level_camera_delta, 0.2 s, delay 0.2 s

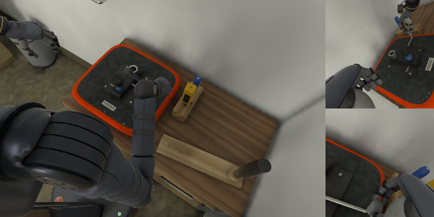R 19 758 434, -10 99 8, 67 1 74, 17, tips 15 30 124, 25 62 125, 6 61 125, -10 43 56, -22 42 51. L -402 602 506, 10 99 4, -92 10 -37, 61, tips 15 -9 125, 21 -85 126, 4 -85 125, -12 -86 122, -27 -88 109. Base. Camera 902, 5 90 43, 100 -6 0

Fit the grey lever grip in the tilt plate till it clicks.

R500498500500500500504t500497500i499503500m500502501r500500500l500500499 L500500500t500500500i500499500m500500500r500500500l500500500 B500500500
